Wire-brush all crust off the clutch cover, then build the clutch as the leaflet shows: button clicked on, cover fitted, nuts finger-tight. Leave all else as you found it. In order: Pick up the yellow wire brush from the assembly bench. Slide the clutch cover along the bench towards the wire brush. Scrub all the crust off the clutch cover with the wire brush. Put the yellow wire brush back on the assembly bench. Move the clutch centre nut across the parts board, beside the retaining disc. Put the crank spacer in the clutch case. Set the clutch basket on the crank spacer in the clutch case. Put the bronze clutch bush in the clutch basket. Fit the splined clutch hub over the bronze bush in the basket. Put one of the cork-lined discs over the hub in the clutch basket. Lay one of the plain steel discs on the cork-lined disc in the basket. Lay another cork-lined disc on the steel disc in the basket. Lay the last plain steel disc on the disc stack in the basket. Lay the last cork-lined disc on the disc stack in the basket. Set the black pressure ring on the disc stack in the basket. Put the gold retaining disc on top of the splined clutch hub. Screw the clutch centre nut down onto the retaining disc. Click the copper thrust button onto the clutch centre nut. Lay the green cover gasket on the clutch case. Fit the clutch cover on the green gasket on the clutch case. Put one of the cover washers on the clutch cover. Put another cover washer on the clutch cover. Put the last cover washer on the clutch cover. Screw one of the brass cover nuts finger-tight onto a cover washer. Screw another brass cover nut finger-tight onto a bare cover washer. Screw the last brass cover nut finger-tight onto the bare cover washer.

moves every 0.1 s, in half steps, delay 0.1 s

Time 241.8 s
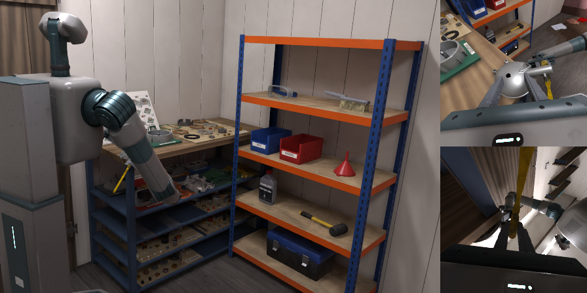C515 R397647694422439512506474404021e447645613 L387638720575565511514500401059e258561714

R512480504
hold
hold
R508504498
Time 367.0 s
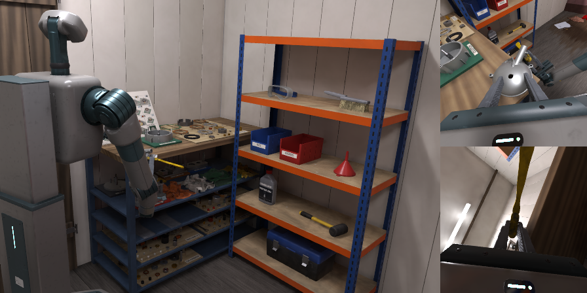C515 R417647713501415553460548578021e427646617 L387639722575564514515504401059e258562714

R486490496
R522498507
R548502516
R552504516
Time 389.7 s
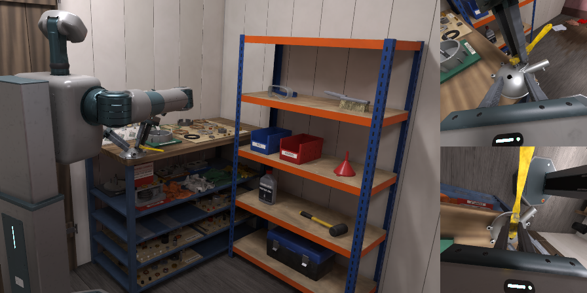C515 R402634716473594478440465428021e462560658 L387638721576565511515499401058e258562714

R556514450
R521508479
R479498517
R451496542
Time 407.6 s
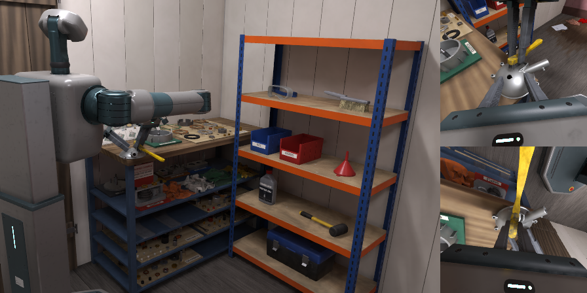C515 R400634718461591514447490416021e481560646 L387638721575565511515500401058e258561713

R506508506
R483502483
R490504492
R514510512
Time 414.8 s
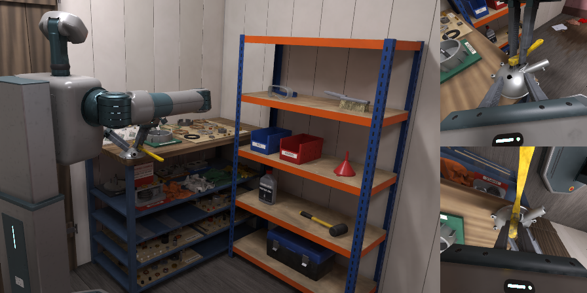C515 R399634718462591514447491416021e481559646 L387638721575565511515500401058e258562713

R506508506
R485502483
R490504492
R514510514
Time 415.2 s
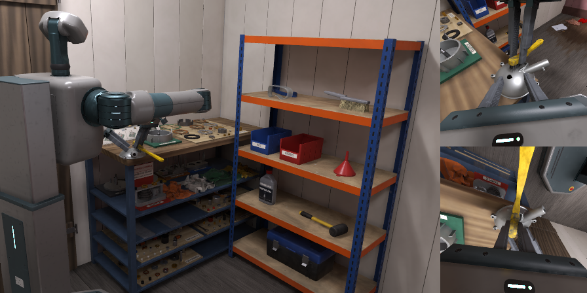C515 R399634718462591514447491416021e481559646 L387638721575565511515500401058e258562713

R506508506e494506506
R483502483
R490504492
R512510512
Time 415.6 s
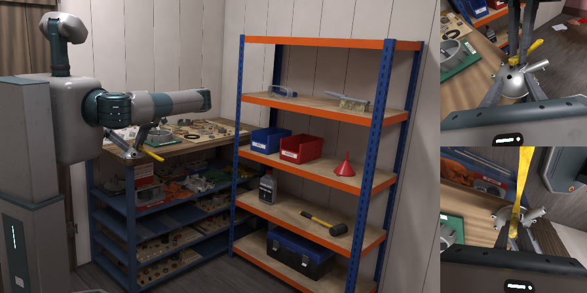C515 R399634718462591514447491416021e481559646 L387638721575565511515500401058e258562713

R506508506
R485502483
R492504492
R514510512
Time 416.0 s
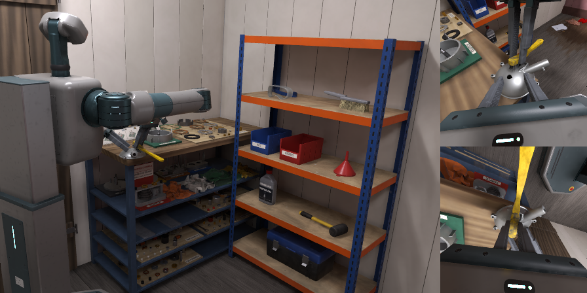C515 R399634718461591514447491416021e481559646 L387638721575565511515500401058e258562713

R506508506
R483502483
R490504492
R512510512
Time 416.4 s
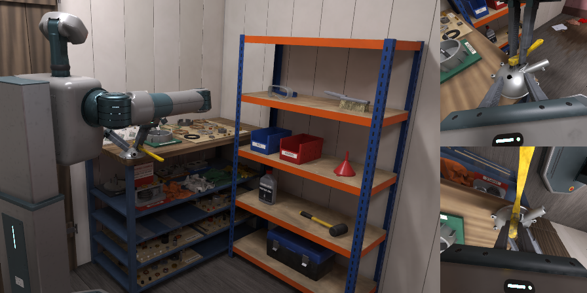C515 R399634718462591514447491416021e481559646 L387638721575565511515500401058e258562713

R506508506
R483502483
R488504488e496494504
R508508508
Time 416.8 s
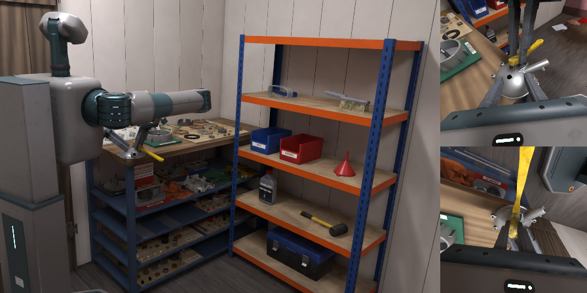C515 R398634718462591514447491416021e481559646 L387638721575565511515500401058e258562713

R514510512
R504508502
R494506494
hold
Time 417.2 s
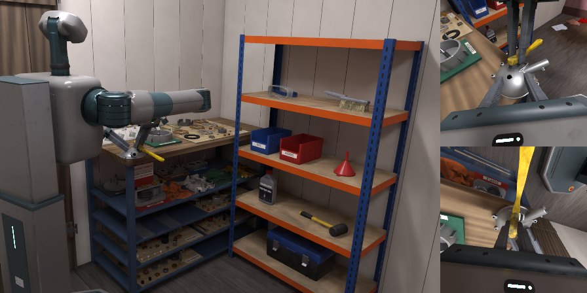C515 R400634719461591514447490416021e481559646 L387638721575565511515500401058e258562713

hold
hold
R504508502
R508510502
R494506490
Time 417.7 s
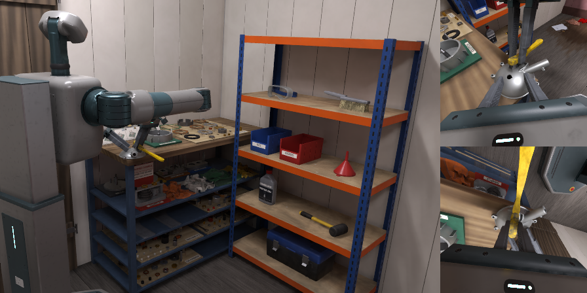C515 R400634719461591514447490416021e481558646 L387638721575565511515500401058e258562713

R479502475
R494506492
R517512517
R506508504
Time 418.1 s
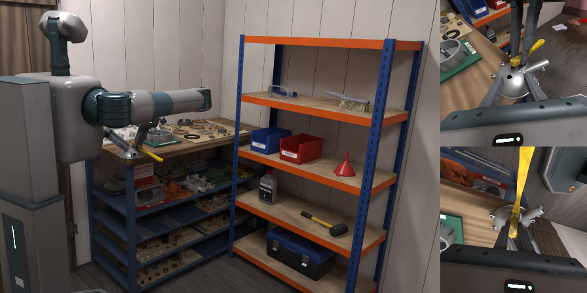C515 R399634717462591515447491416021e482558646 L387638721575565511515500401058e258562713

R485502483
R490504490
R514510512
R506508504
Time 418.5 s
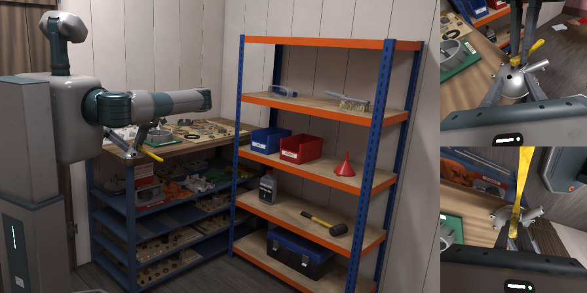C515 R399634717462591515447491416021e482558646 L387638721575565511515500401058e258562713

R485502483
R492504492
R514510512
R506508504
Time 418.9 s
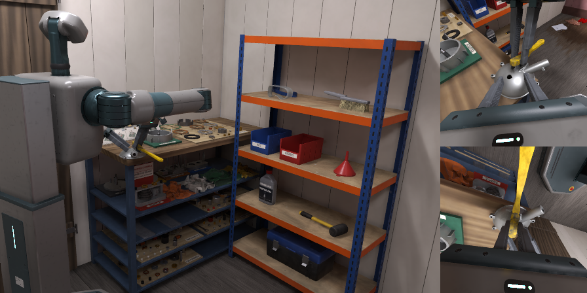C515 R399634717462591515447491416021e482558646 L387638721575565511515500401058e258562713

R485502483e496494504
R492504492
R514510512
R506508504
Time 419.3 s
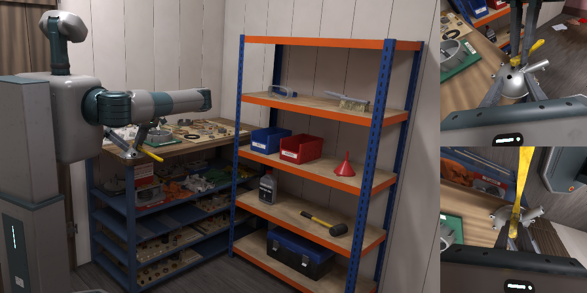C515 R399634717462591514447491416021e481558646 L387638721575565511515500401058e258562713

R485502483
R492504492
R514510512
R506508504
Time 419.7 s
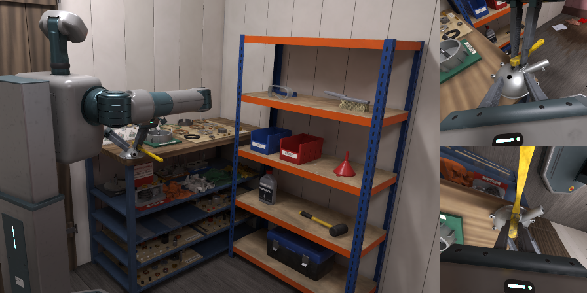C515 R399634717462591515447491416021e481558646 L387638721575565511515500401058e258562713

R485502483
R492504492
R514510512
R506508504
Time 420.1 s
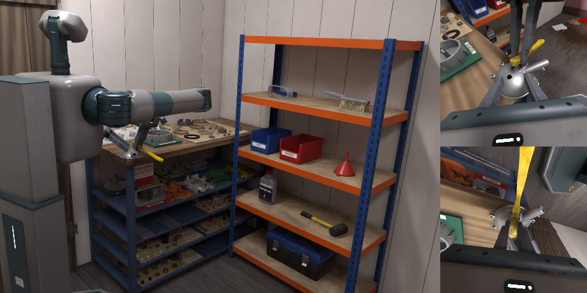C515 R399634717462591515447491416021e481558646 L387638721575565511515500401058e258562713

R485502483
R492504492
R514510512
R506508504e494504506
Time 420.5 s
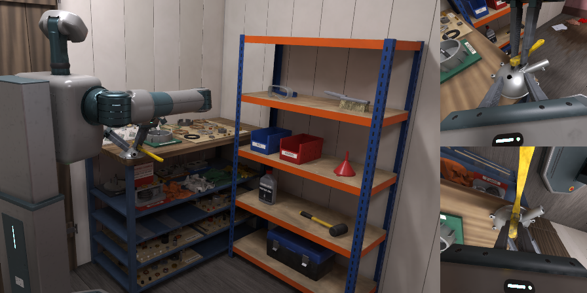C515 R399634717462591514447491416021e481558646 L387638721575565511515500401058e258562713

R485502483
R492504492
R514510512
R506508504
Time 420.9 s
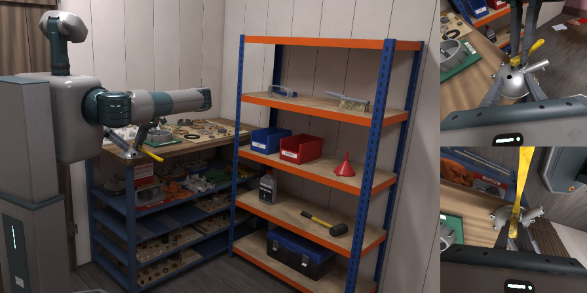C515 R399634717462591515447491416021e481558646 L387638721575565511515500401058e258562713

R485502483
R492504492
R514510512
R506508504
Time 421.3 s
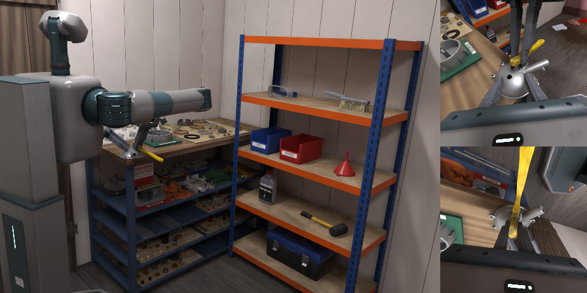C515 R399634717462591514447491416021e481558646 L387638721575565511515500401058e258562713

R485502483
R492504492
R514510512
R506508504
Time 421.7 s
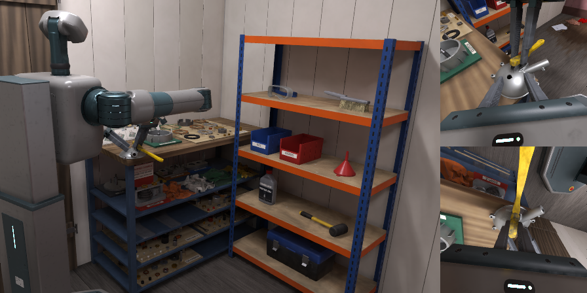C515 R399634717462591515447491416021e481558646 L387638721575565511515500401058e258562713

R485502483
R492504492
R514510512
R506508504e494504506
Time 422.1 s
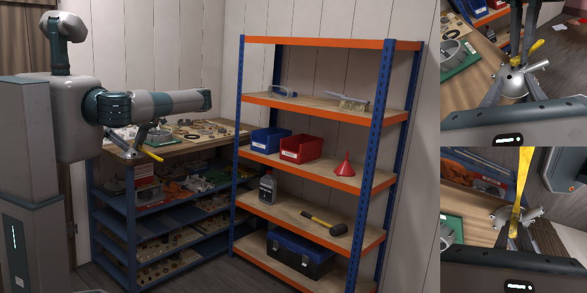C515 R399634717462591515447491416021e481558646 L387638721575565511515500401058e258562713

R485502483
R492504492
R514510512
R506508504
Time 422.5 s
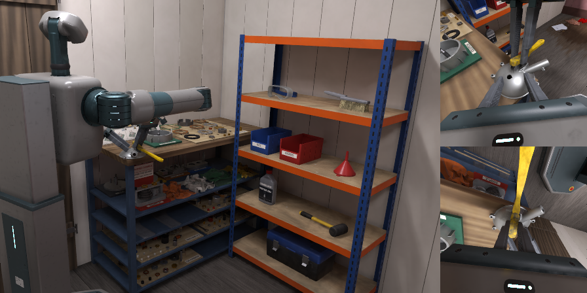C515 R399634717462591514447491416021e481557646 L387638721575565511515500401058e258562713

R483502481
R492504492
R514510512
R506508504
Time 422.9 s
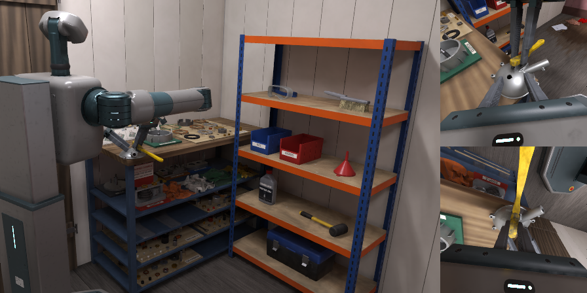C515 R399634717462591515447491416021e481558646 L387638721575565511515500401058e258562713

R483502481
R488504488
R508510508
R512510512
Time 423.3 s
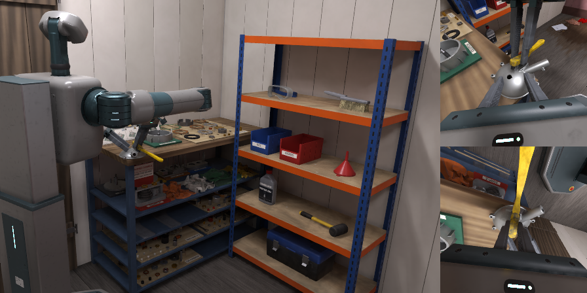C515 R399634717462591515447491416021e482558646 L387638721575565511515500401058e258562713

R504508502
R494506494
hold
hold
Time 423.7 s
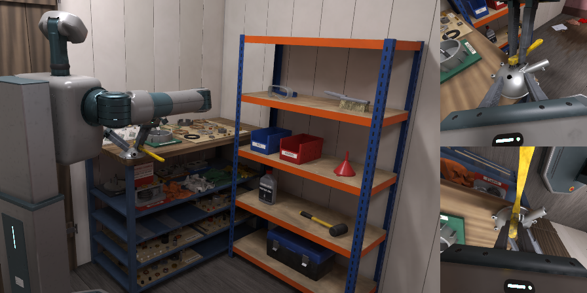C515 R400635719461591514447491416021e481559646 L387638721575565511515500401058e258562713

hold
R500496494
R506486494500498502500
R524470491502494506500
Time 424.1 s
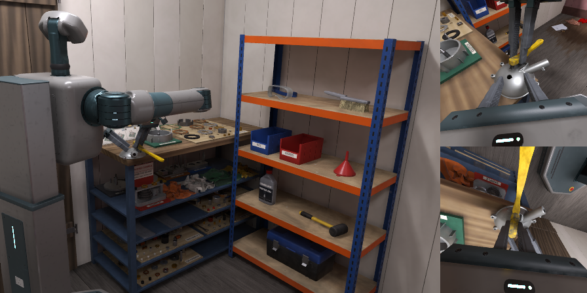C515 R399634718461591514447490416021e481558646 L387638721575565511515500401058e258562713

R542456487508490510500
R565458482515482521500e570520434
R583466477521476529500e583544415
R593472475525474533500
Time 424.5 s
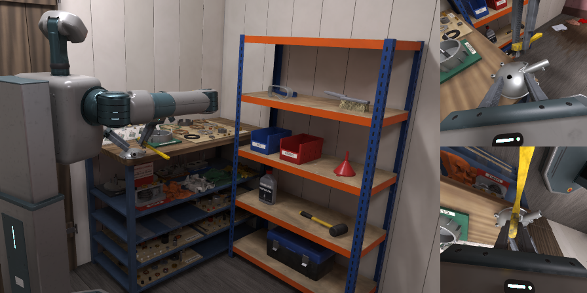C515 R408627716453587516455492411021e489559640 L387638721575565511515500401058e258562713

R591478475527474533500
R573480480523480527500
R548488486515486519500
R524494493508492510500
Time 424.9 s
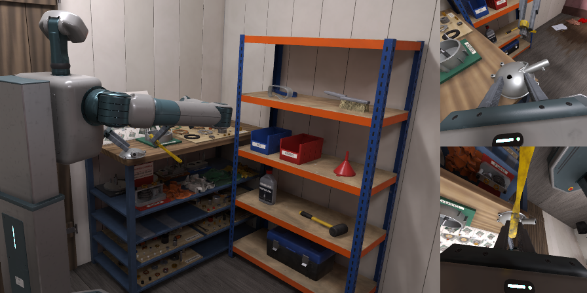C515 R423623712435573520469499405021e503570623 L387638721575565511515500401058e258562713

R510498496
hold
hold
hold
hold
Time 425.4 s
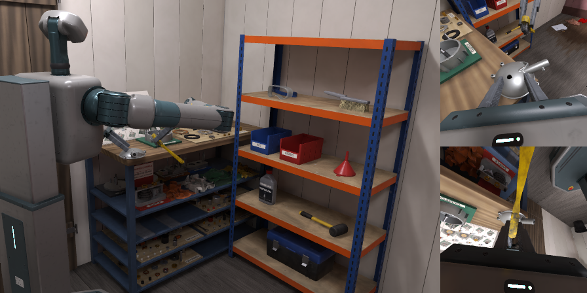C515 R425623711432571520471500404021e504573620 L387638721575565511515500401058e258562713

L500512496
L498498496
L494470496
L490442494
L490434494e490454496
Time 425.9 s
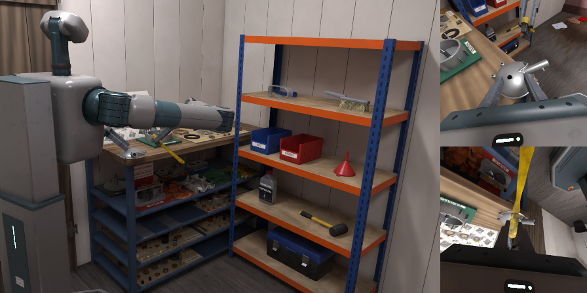C515 R425623712432571520471499404021e504573620 L386636721574567511515499401058e258560713

Re498498502 L492448494e494462498
L498472496e498480500
Le502494502
hold
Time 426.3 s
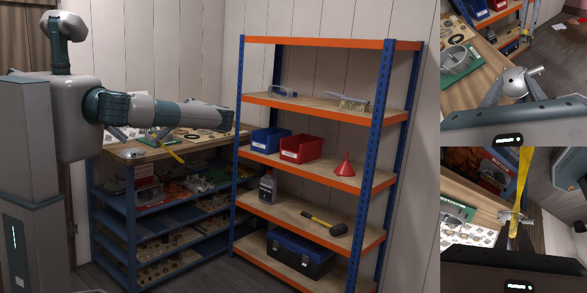C515 R425623711432571520471500404021e504572620 L385628720574567511515499401058e255554712

hold
hold
hold
L500498498
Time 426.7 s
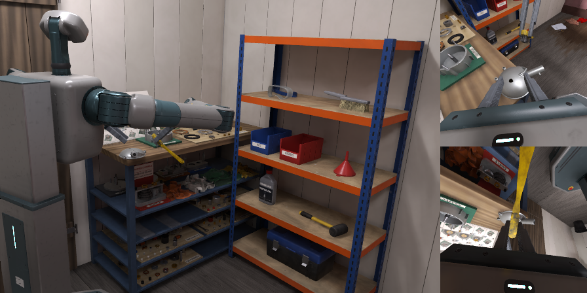C515 R425623712432571520471500404021e504572620 L385627720573567511515499401058e255554712

R502490496502502502500
R506474494506506508500
R514444488511512516500 L504492498500500500482
R525410483519518529500 L512480500
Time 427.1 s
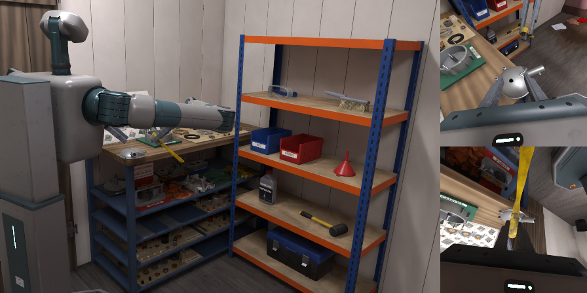C515 R425620711431568523469501405021e505572618 L385627721573567511515499401058e255554712

R533380479525524539500 L526460507
R539362475526528547500 L540436513e535454519
R543358473526528549500 L551416518500506498500
R549362470528528549500 L559404518498512494500
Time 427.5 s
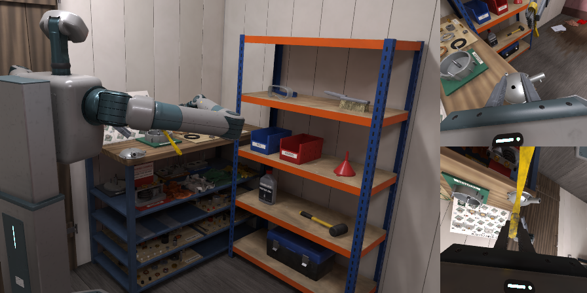C515 R431599708422546543454505411021e513575602 L390619723574567510515499401040e258550714

R551378466526524547500 L557406518496520492500
R549400466523520541500 L550416514496524490500e530472511
R545420467519516535500e506534432 L544424511496526488500e522514513
R539432471517514529500e502530442 L544428507494528486500e524546515
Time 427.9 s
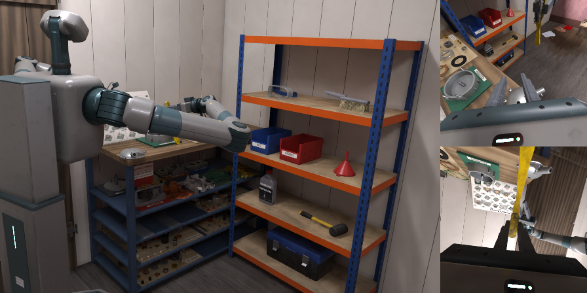C515 R441578702421517559440503420021e518581584 L400603726577563500502497400040e265539716

R533442477513512524500 L548418510493532484500e531552521
R527456481511508518500 L558406508491538480500e553554528
R516474487 L564408500491542476500e567550530
R508490492504502506500 L569428484491544472500
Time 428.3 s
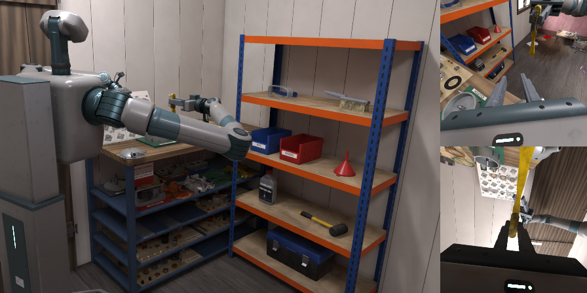C515 R447569698424502565435500424021e518585574 L409588728581555480481493402040e270547720

L571466460491544470500
R498498498 L574502438491542470500
L579530423491540470500
L579542417491538470500
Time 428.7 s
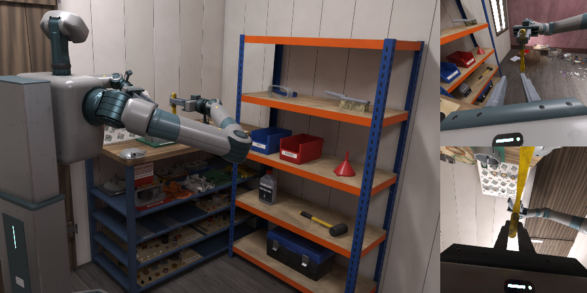C515 R447568698425500566434500425021e518587573 L423583721580539455454493412040e285558725

L575546418491532472500
L568542426493526476500e592582497
L552532444495518484500
L535520461
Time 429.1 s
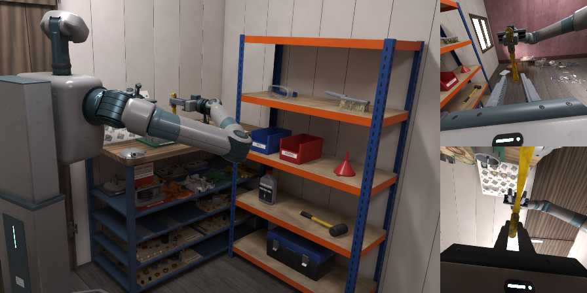C515 R448568698425500566434500425021e518587573 L437591708575523438436498423040e302576726

L519512475
L515506480500500498500
L521506477
L529508471
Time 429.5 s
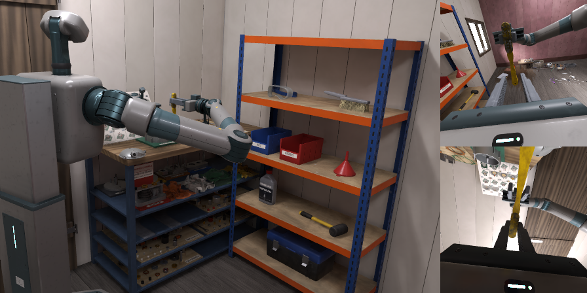C515 R447568698425500566434500425021e518587573 L441594703574521436434499425040e308580726

L535510467
L537510465
L535508465
L531508467
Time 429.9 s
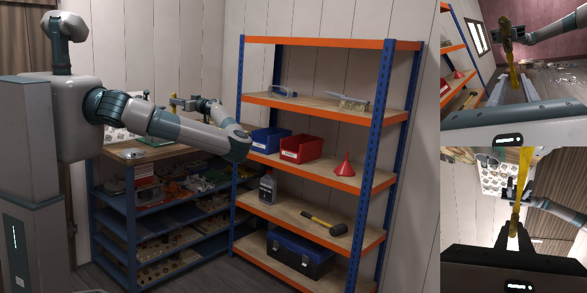C515 R448568698425500566434500425021e518587573 L448596698574521435434499425040e313582725

L525506473
L517504483
hold
L500498496500500500460
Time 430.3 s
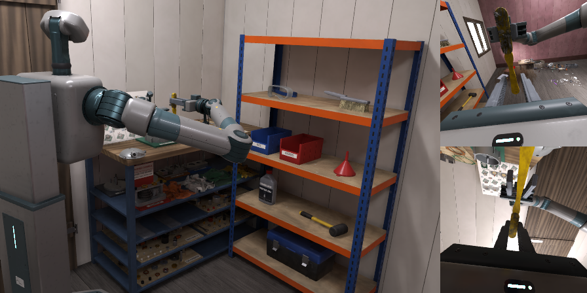C515 R448568698425500566434500425021e518587573 L453597693574521436434499425040e318583725

hold
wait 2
R498498500500500498500
hold
hold
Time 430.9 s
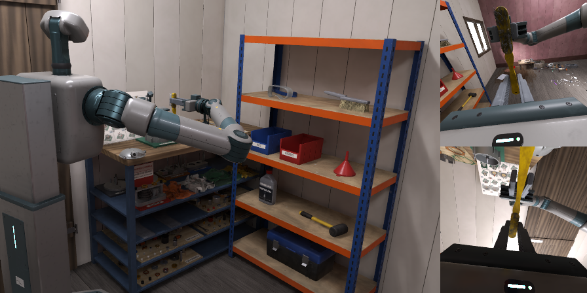C515 R448568698425500566434500425021e518587573 L453597693574521436434499425022e318583725

R498498498500500498521
hold
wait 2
R498500500
hold
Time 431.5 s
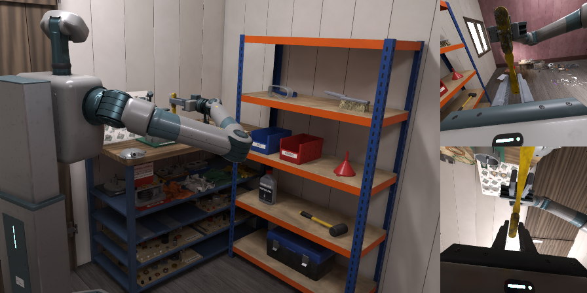C515 R448568698425500566434500425041e518586573 L453597693574521436434499425022e318583725

R496498498500500500500
R502498492
R511498484
R529500469 L490496504
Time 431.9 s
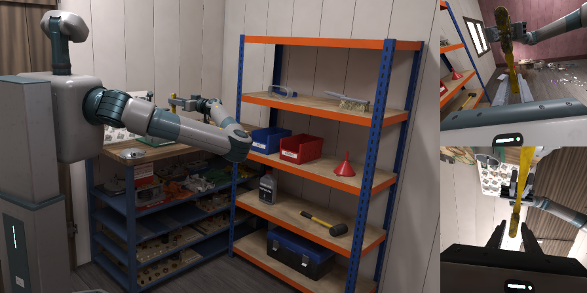C515 R448568698425500566434500425042e518586572 L453597693574521436434499425022e318583725

R548502454 L480494513
R558522442494502500500 L455490531
R554550436488504500500 L426486548500500502500e442486504
R546582435480506499500 L398488559500498510500e416472505
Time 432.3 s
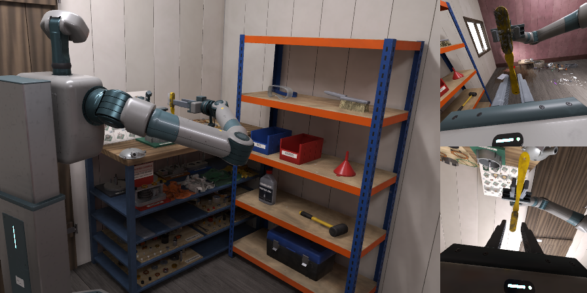C515 R456570691425501566434499425042e519586563 L449596696574521436434499425022e315583725

R538610439474508499500 L382494560497496522500e406454505
R532624439470508499500 L374502556495492536500e406432505
R530630435468508499500 L374506554492488552500
R526628427466508499500 L374508554494482560500
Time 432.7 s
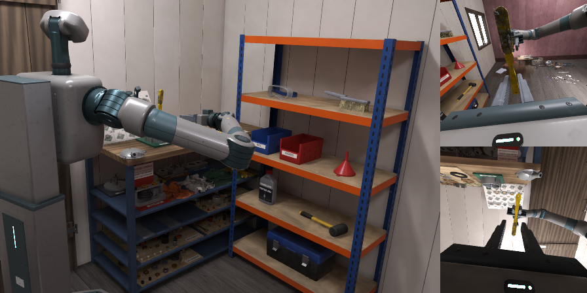C515 R464588680428511569430489429042e518585548 L430596706573528438437490423022e298575726

R525624419466508497500 L374508554494478564500
R521620413466506497500 L372510556496476564500
R517616409466506497500 L370510556496474564500
R515614402464506497500 L370510558498470562500e443422480
